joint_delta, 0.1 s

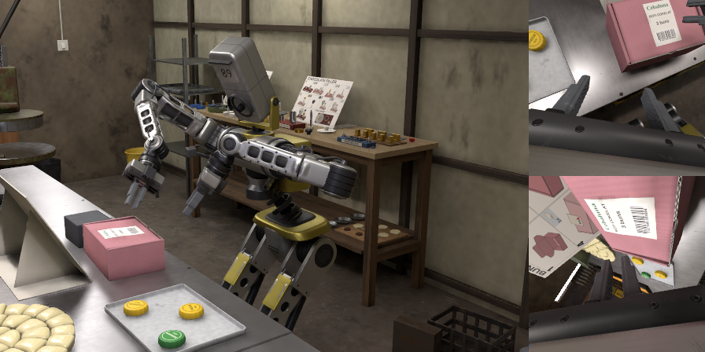R joints 129 22 -126 115 56 -32 35, 497 19 168, 63 46 -62, -76 24 -60, 14. L joints 104 74 -82 127 -86 72 22, 418 214 195, 47 -33 -82, -57 -82 0, 75. Torso joints 287. Base. Camera 1215 1656 703, -57 -78 -25, -81 59 0

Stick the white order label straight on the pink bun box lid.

R524463498478577479486500 B500500500
